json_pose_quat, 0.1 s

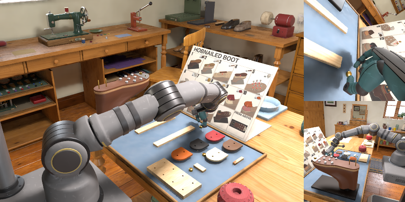R 648 82 26, 10 -3 -100, 43 90 2, 13, tips 14 21 91, 15 57 92, 5 37 62. Base. Camera -140 -553 609, 58 69 -43, 76 -64 -1
{"arm": {"position": [0.648, 0.082, 0.026], "rotation": [0.050, 0.223, 0.974, -0.002], "gripper": 0.013, "thumb": [0.014, 0.021, 0.091], "index": [0.015, 0.057, 0.092], "middle": [0.005, 0.037, 0.062]}, "base": [0.000, 0.000, 0.000]}

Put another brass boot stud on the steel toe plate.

{"arm": {"position": [0.653, 0.084, 0.027], "rotation": [0.088, 0.162, 0.983, -0.009]}}
